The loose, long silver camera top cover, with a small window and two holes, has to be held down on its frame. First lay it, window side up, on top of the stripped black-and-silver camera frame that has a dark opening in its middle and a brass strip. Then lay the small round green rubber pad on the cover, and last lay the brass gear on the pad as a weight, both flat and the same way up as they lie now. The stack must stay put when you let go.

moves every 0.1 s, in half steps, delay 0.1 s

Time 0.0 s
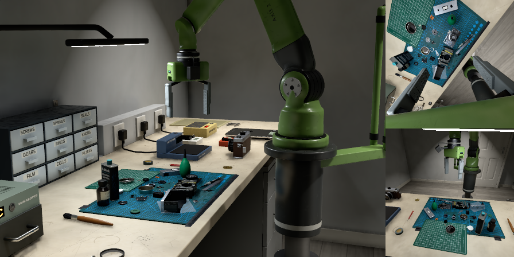C511 R494558597500600500590500544104

hold
R497512510
R492528525
R485550546500502500500
R481566562
R477578569500502500500
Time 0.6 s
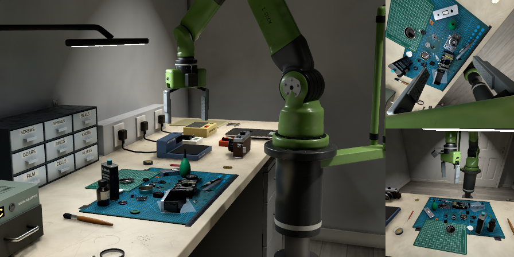C511 R492567605500600500590500543104

R477580573500502500500
R474580575502502500500
R474580575502504500500
R477580573
R477578571
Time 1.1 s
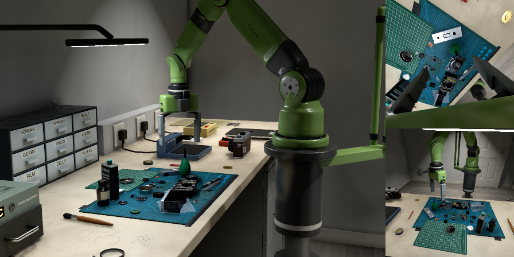C511 R486588624500600500591500541104

R481566562
R485548546
R490530529
R494514515
hold
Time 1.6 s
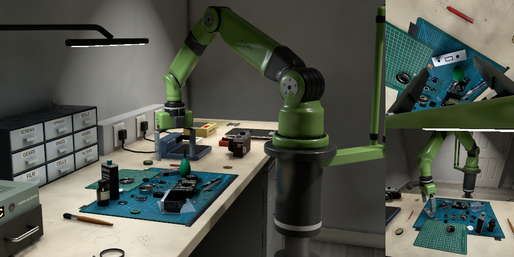C511 R483599635500600500591500541104

R500502502500502500500
R500500500
hold
hold
hold
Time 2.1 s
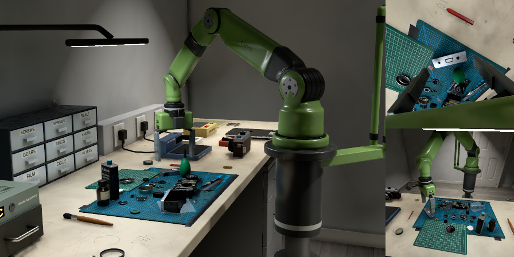C511 R482599635500600500592500540104

R500522500
R500542500
R500550500
R498540500
R498530500
R500520500
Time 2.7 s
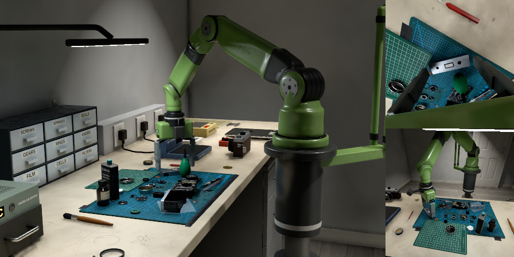C511 R482608635500600500592500540104

R500510500
hold
hold
hold
R500500500500500500484
hold
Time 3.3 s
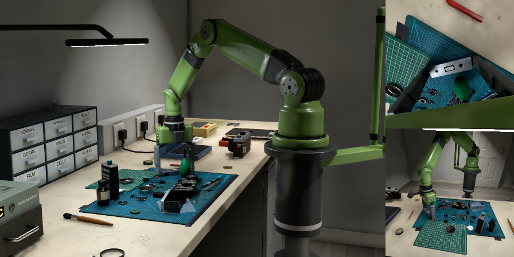C511 R482610635500600500592500540104

hold
hold
hold
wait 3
R500486500
R500468500500498500500
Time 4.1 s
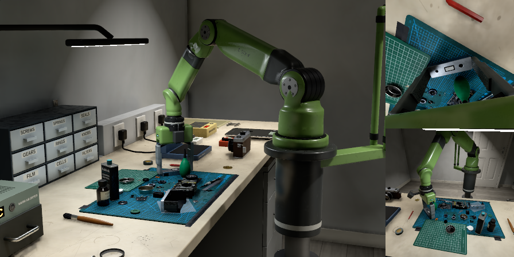C511 R482610635500600500592500540094

R498442498500494500500
R495426493500488500500
R487416482500478500500
R478420470500468500500
R466444456500464500500
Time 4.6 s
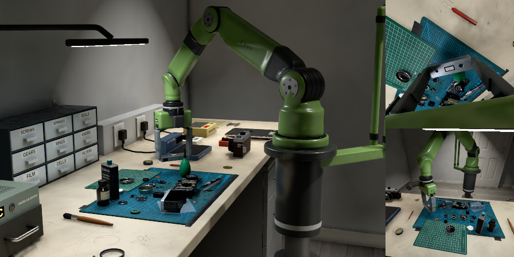C511 R481594632500600500587500550094

R458472445500462500500
R457496437500462500500
R464508434500462500500
R478514432498464500500
R488516429498462500500
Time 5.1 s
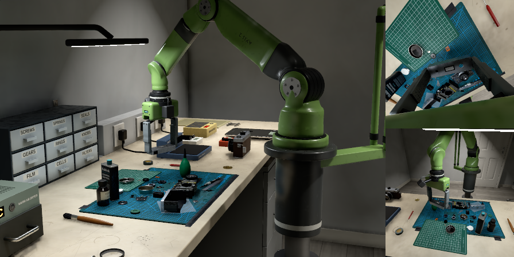C511 R472589620500600501568500573094

R505516430500462500500
R517516428500462500500
R531514430500464500500
R541514429498462500500
R553514433498464500500
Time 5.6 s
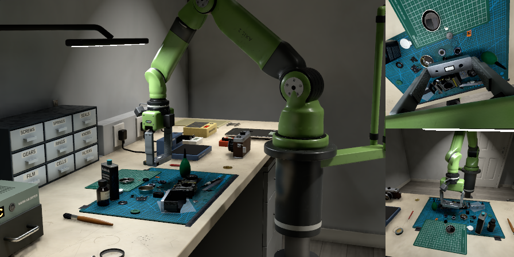C511 R474593600500600501537499593094

R558516436500466500500
R552512447500478500500
R540508464500488500500
R523504479
R512504490
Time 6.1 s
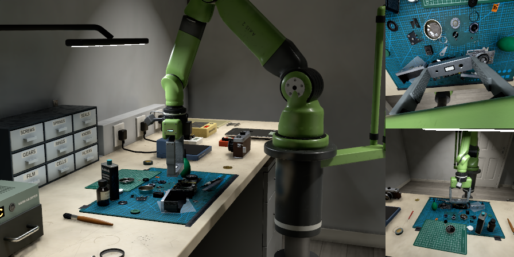C511 R486596587500600500517500598094

hold
hold
hold
R516508498
R531520495
R529530494
